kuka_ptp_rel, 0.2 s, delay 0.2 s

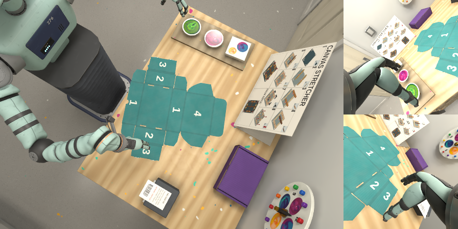R joints 58 41 -25 93 88 -110 55, 576 -190 998, -12 -4 -99, 93 34 -12, 81, tips 13 -10 103, 18 89 104, 3 90 105. L joints 28 98 -4 124 105 -84 69, 437 352 1094, 0 0 -100, -100 0 0, 81, tips 13 10 103, 18 -89 104, 3 -90 105. Torso joints 253. Base. Camera 726 -166 1902, -9 17 -98, 86 50 1

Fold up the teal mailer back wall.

R: PTP_REL {A1 1.07, A2 -4.23, A3 -1.04, A4 -8.53, A5 -6.14, A6 6.53, A7 -6.68}
R: GRIP(76.4)
R: SET_index({index_x -0.1, index_y -1.4, index_z 0.4})
R: SET_middle({middle_x 0.0, middle_y -1.0, middle_z 0.0})
L: PTP_REL {A1 9.26, A2 -9.95, A3 -12.06, A4 0.96, A5 -6.32, A6 -9.20, A7 13.26}
L: GRIP(76.3)
L: SET_index({index_x -0.1, index_y 1.3, index_z 0.4})
L: SET_middle({middle_x 0.0, middle_y 1.0, middle_z 0.0})
SET_torso({t1 -1.1})
